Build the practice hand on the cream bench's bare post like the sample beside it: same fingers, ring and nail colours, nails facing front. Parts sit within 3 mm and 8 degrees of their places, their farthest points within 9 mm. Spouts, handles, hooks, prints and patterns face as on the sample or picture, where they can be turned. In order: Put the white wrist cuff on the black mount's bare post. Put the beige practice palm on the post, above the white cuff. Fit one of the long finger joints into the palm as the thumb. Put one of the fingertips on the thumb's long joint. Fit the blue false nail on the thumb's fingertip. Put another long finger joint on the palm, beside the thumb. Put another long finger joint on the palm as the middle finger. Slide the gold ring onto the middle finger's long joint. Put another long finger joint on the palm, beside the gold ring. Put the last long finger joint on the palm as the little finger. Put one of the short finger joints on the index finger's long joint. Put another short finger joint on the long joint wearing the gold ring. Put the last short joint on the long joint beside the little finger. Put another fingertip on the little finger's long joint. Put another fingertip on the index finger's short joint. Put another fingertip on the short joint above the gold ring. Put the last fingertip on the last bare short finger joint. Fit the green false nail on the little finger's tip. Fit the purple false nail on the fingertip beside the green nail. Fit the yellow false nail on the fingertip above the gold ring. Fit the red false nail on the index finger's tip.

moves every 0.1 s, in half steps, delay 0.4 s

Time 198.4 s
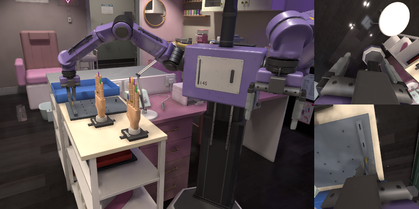C520 R390602542500600500410500457013e462507526 L573558386500600500414500551094e644493430

hold
R500500500500500500496
hold
R500500500500500500497
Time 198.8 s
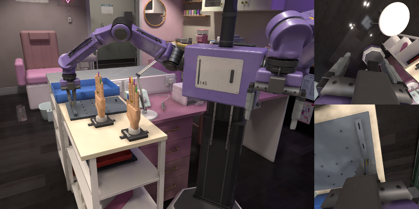C520 R390606542500600500410500457013e461509526 L573558386500600500414500551094e644493430

hold
R500498500500500500497
R500492500
R500480500
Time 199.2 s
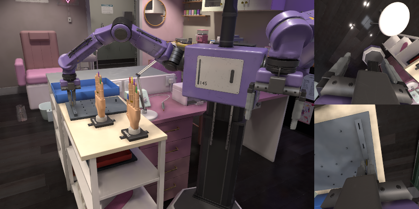C520 R390606542500600500410500457009e460509526 L573558386500600500414500551094e644493430

R501456499
R505428497e525466493
R520404486
R537390474
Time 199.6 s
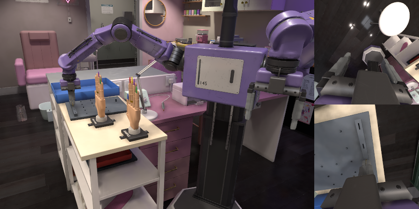C520 R390606542500600500410500457001e461509526 L573558386500600500414500551094e644493430

R558386455500498500500
R576388442
R590394432501496499500e602424457
R595396429e609432458
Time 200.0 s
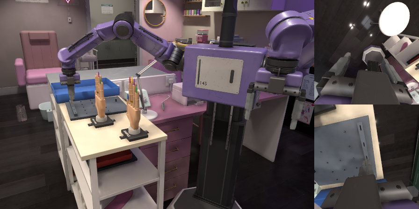C520 R390597541500600500410500457001e464504525 L572558386500600500414500551094e643493430

R598398429501496499500e612440461
R596398428e616446469
R596398428499496499500e616454475
R596398428
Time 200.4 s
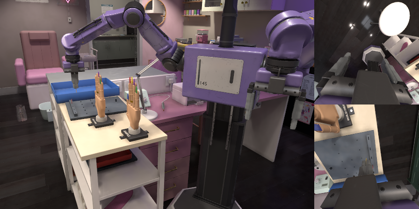C520 R400579533500600500410499456001e477491521 L573558386500600500414500551094e643493430

R595402429500496497500
R591412431
R575436443
R556462458500498497500e558496492
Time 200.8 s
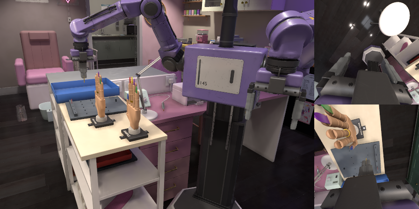C520 R415563522499600500411499455001e495482515 L573558386500600500414500551094e643493430

R533488475
R516504488
R505508494
hold
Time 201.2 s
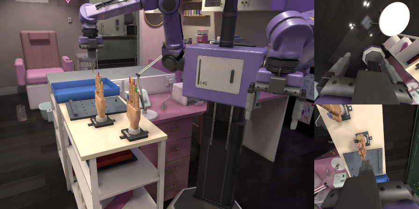C520 R430549511500600500412500453001e512478513 L573558386500600500414500551094e643493430

hold
hold
R500502500
R500506500500498500500
